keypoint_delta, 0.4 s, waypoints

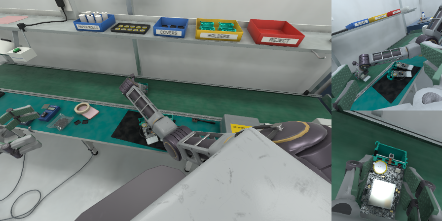R -168 606 754, 11 65 75, 99 0 -14, 59. L -382 333 246, 83 8 55, 55 2 -84, 112. Camera 638, 0 74 67, 100 0 0

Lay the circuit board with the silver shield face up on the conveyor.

R500506500509501498490501501 L500500500
